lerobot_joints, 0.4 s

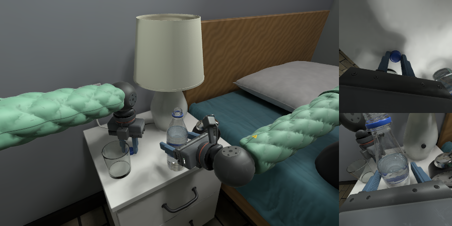R joints 53 52 -93 127 -24 -75 97, 687 -175 102, 96 2 -27, 2 -100 0, 80. L joints 77 15 -99 78 80 -75 20, 826 -81 16, 0 0 -100, -71 -70 0, 30. Torso joints 465. Camera 333 112 484, 68 -51 -53, -60 -80 0
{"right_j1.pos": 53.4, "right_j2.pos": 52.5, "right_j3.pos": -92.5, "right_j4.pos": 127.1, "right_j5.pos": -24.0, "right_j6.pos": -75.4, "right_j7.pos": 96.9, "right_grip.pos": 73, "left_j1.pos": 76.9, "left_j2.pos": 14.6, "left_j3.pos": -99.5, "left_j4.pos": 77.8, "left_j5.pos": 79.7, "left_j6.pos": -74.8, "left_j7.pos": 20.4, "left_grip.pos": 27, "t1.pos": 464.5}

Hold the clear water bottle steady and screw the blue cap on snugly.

{"right_j1.pos": 53.3, "right_j2.pos": 52.4, "right_j3.pos": -92.5, "right_j4.pos": 127.0, "right_j5.pos": -24.0, "right_j6.pos": -75.4, "right_j7.pos": 97.1, "right_grip.pos": 67, "left_j1.pos": 79.4, "left_j2.pos": 15.6, "left_j3.pos": -98.4, "left_j4.pos": 82.0, "left_j5.pos": 80.8, "left_j6.pos": -76.9, "left_j7.pos": 27.1, "left_grip.pos": 0, "t1.pos": 465.7}
